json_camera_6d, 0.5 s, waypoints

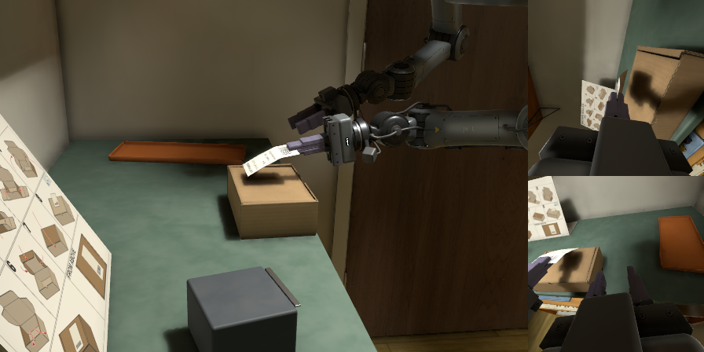R 81 -122 1273, -88 46 -15, -32 -32 89, 40. L 61 -56 1097, -97 20 -11, 15 92 35, 0. Base. Camera 1242, 2 -94 -33
{"right": {"position": [0.081, -0.122, 1.273], "rotation": [-0.362, -0.828, -0.428, -0.317, -0.323, 0.892], "gripper": 0.040}, "left": {"position": [0.061, -0.056, 1.097], "rotation": [-0.169, -0.326, 0.930, 0.154, 0.923, 0.352], "gripper": 0.000}, "base": [0.000, 0.000, 0.000]}

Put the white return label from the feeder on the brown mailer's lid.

{"right": {"position": [0.081, -0.122, 1.273], "rotation": [-0.362, -0.828, -0.428, -0.317, -0.323, 0.892], "gripper": 0.040}, "left": {"position": [0.057, -0.023, 1.108], "rotation": [-0.169, -0.327, 0.930, 0.185, 0.916, 0.356], "gripper": 0.000}, "base": [0.000, 0.000, 0.000]}
